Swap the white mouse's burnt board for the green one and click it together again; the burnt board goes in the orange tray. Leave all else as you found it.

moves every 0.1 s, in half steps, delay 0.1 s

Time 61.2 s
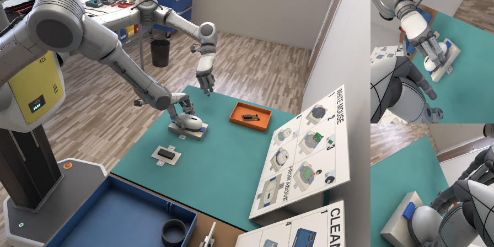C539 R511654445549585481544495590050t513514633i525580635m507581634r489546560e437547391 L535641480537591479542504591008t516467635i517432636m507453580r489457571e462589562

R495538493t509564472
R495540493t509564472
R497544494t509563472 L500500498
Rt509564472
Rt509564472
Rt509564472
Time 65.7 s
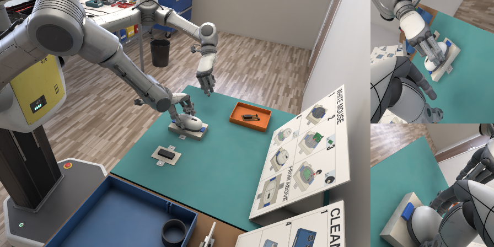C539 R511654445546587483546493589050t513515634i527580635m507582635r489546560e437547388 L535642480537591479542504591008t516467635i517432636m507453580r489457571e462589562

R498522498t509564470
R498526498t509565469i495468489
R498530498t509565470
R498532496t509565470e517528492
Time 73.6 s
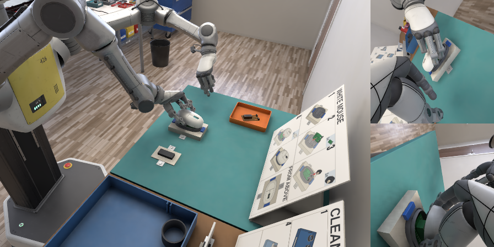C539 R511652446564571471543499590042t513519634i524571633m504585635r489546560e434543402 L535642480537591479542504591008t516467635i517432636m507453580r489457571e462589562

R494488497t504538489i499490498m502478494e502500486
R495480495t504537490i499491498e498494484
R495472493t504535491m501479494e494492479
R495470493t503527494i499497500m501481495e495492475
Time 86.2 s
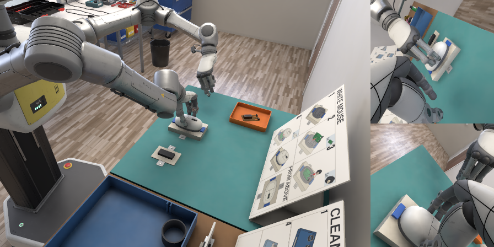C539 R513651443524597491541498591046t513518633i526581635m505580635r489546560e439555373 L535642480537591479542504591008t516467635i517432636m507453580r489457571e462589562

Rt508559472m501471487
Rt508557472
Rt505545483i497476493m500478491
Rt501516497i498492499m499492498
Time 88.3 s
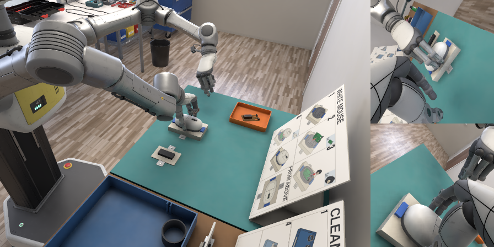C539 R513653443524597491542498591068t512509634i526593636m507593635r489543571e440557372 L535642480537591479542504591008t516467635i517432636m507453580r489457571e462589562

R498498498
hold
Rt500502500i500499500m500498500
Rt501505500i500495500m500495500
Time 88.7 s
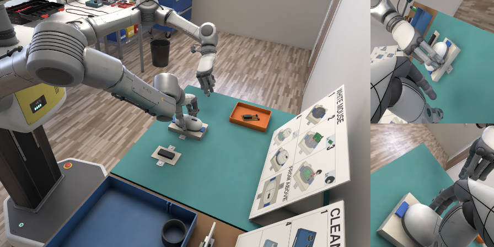C539 R513654443525597491542497591068t512509634i526593636m507593635r489543571e441557372 L535642480537591479542504591008t516467635i517432636m507453580r489457571e462589562

Rt501508500i500492500m500492500
Rt502510500i500490500m500490500
Rt502511500i500490500m500489500
Rt499500500i500499500m500499500
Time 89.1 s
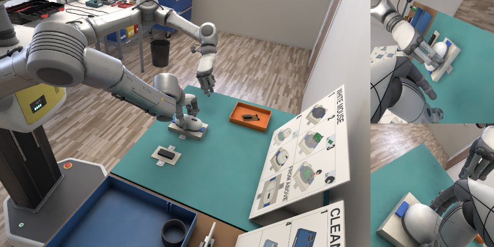C539 R513654443525597491542497591054t513515634i526585636m507586636r489543571e440557372 L535642480537591479542504591008t516467635i517432636m507453580r489457571e462589562

Rt501523496i499490498m499490497r500500499
R496500498t505546486i498478495m499479492r500500497
Rt508560473i497469491m499470488
Rt507558474r500500497
Rt508560472i497467490m499468487r500500497
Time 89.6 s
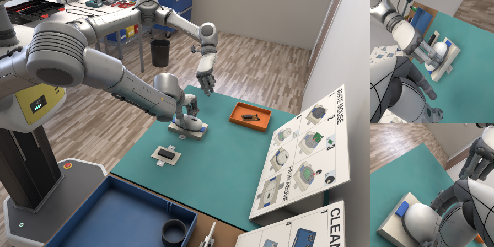C539 R513654443525597491542497591050t513517634i526583635m507584635r489543568e440557372 L535642480537591479542504591008t516467635i517432636m507453580r489457571e462589562

Rt508559472i497466490r500500497
Rt508559472r500501497
Rt508560472r500501497
R496496500t508560472r500501497
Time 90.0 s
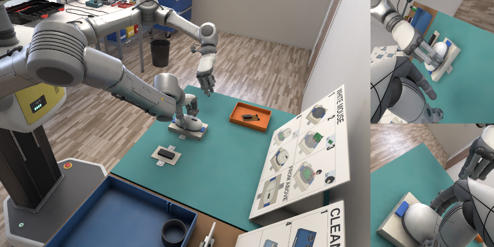C539 R513654443524597491542498591050t513518634i526583635m508584635r489544565e440557372 L535642480537591479542504591008t516467635i517432636m507453580r489457571e462589562

R496494500t508559472r500501497
Rt508559472i496467490
Rt508558473m498469488r500501499
Rt508558474i496468491r500502499
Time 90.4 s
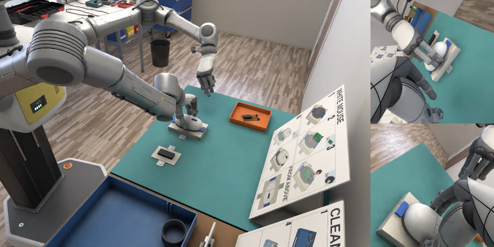C539 R513654443524597491542498591050t513518634i526583635m507584635r489546561e440557372 L535642480537591479542504591008t516467635i517432636m507453580r489457571e462589562

Rt508558474
Rt505546484i498475494m499476492
R498494500t501517497i500491499m500491498r500499500
Rt500499500i501500500m501500500r500499501
Ri500501500m500501500
hold
Rt500501500i499501500m500501500
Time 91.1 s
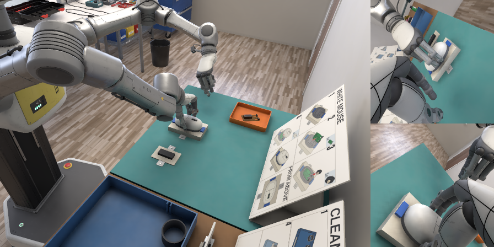C539 R513653443524597491542498591055t513514634i526585636m508585636r489546561e440557372 L535642480537591479542504591008t516467635i517432636m507453580r489457571e462589562

Rt500499500i500503500m500503500
Rt499496499i500507500m500507500r500499503
Rt499493499i500509500m500508500r500499505
Rt499495500m499507500r500499506
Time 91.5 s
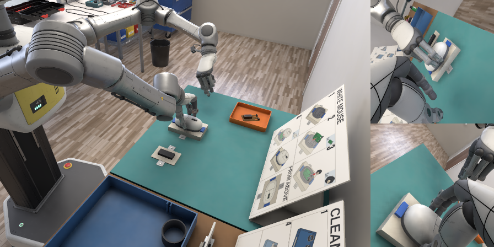C539 R513653443525597491542497591060t512513634i526589636m507589636r489546562e440557372 L535642480537591479542504591008t516467635i517432636m507453580r489457571e462589562

Rt500499501i500502500m499502500r500499506
R496490500i500499500r500499505
R496482500t500502500i500498500m500498500
R498474498i500497500m500497500
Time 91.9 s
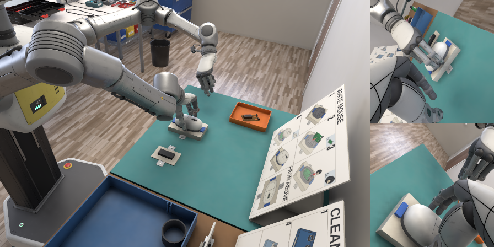C539 R513653443525597491542497591069t512509634i526594636m507595636r489544570e440556372 L535642480537591479542504591008t516467635i517432636m507453580r489457571e462589562

R496468498
R490462497
R481456494
R469452488
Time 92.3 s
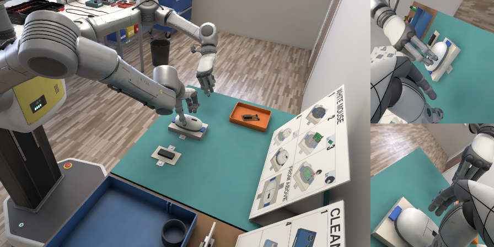C539 R512646443525597491542497591066t512510634i526592636m507592636r489544571e437551372 L535642480537591479542504591008t516467635i517432636m507453580r489457571e462589562

R462450483
R460456483
R465464488
R475472491
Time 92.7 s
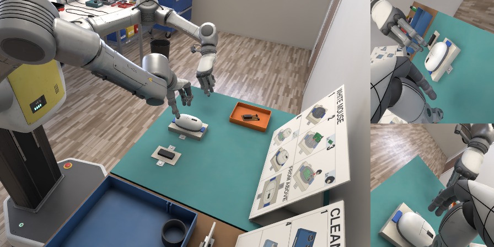C539 R505636440525596492542497591065t512510634i526592636m507592636r489544571e430542369 L535642480537591479542504591008t516467635i517432636m507453580r489457571e462589562

R483480494
R491490495
R494496497
hold
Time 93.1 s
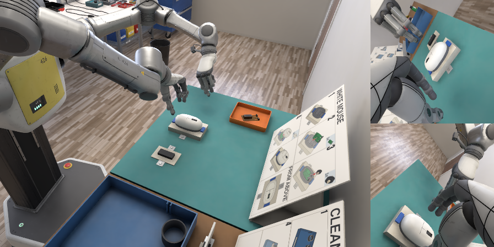C539 R501632439525597492542497591065t512510634i526592636m507592636r489544571e426538368 L535642480537591479542504591008t516467635i517432636m507453580r489457571e462589562

hold
hold
hold
hold
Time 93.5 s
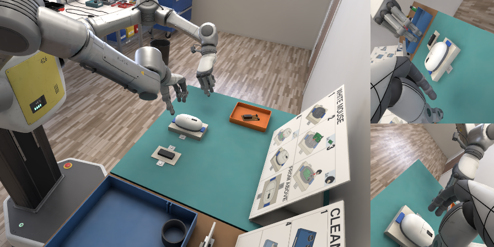C539 R501632439525597491542497591065t512510634i526592636m507592636r489544571e426538368 L535642480537591479542504591008t516467635i517432636m507453580r489457571e462589562

hold
hold
hold
hold
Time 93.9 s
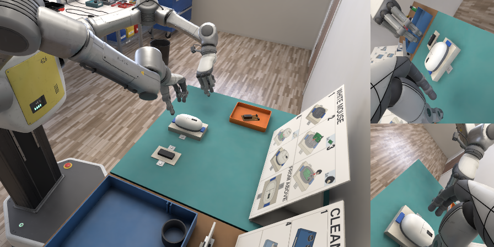C539 R501632439525597491542497591065t512510634i526592636m507592636r489544571e426538368 L535642480537591479542504591008t516467635i517432636m507453580r489457571e462589562

done
